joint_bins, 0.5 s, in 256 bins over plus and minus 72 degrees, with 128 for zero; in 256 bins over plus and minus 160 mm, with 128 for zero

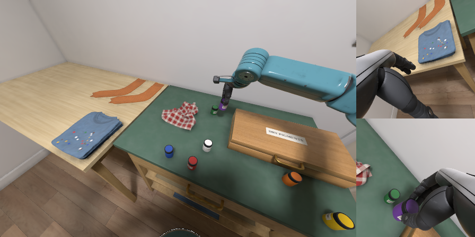R joints 103 51 -86 103 55 -84 74, 608 -279 144, 1 -1 -100, 93 -36 1, 29, tips 16 23 124, 21 67 125, 4 66 126. L joints -22 56 80 133 87 -101 10, 311 474 200, 0 0 -100, -100 0 0, 96, tips 15 12 123, 21 -106 124, 4 -106 125. Torso joints 211. Base. Head -7 45. Camera 190 -10 467, 71 -9 -70, -12 -99 0

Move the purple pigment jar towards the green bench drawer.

116 129 124 143 115 127 146 37 128 128 128 128 128 128 128 128 128 128 128 128 128 128 128 128 255 128 128 128 128 128 128 128 128 128 128 128 128 128 128 128
